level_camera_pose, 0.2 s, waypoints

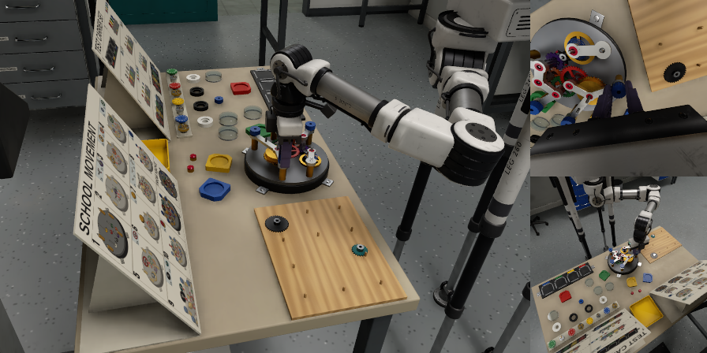R 69 614 873, 0 100 1, 9 1 -100, 23. Base. Camera 702, 3 61 79, 100 -4 0
R517654468500600501509501400023 B500500500

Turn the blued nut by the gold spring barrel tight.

R517654468500600500506500400032
